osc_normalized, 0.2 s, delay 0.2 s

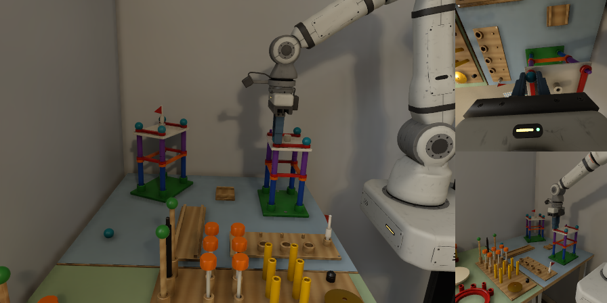R 455 -5 215, 0 0 -100, 2 -100 0, 21. Camera 585 856 433, 0 -96 -29, -100 -1 4

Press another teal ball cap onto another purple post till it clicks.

[0.000, 0.000, -0.038, 0.000, 0.000, 0.000, 1.00]
